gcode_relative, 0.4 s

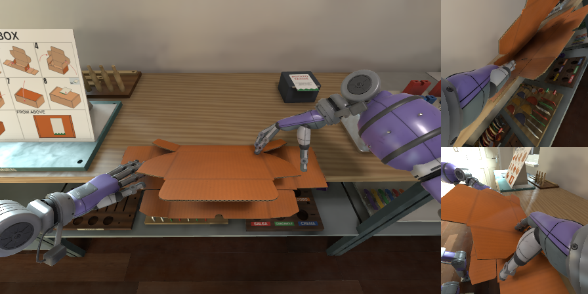R 486 -151 908, -48 25 -84, 49 87 -2, 96, tips 15 -12 123, 21 106 124, 6 108 124, -12 107 122. L 408 247 823, 23 -14 -96, -82 50 -27, 29, tips 55 -104 74, 26 -141 100, 4 -154 102, -18 -144 98. Base. Head 0 48. Camera 167 0 1301, 67 0 -74, 0 -100 0

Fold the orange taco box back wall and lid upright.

T1 G91 G1 X-3.8 Y0.1 Z-10.1 A-2.6 B-3.1 C1.8 S89.5
T1 M100 (middle) -0.8 -1.8 0.7
T2 G91 G1 X14.1 Y28.1 Z-25.1 A0.3 B0.8 C0.9 S28.3
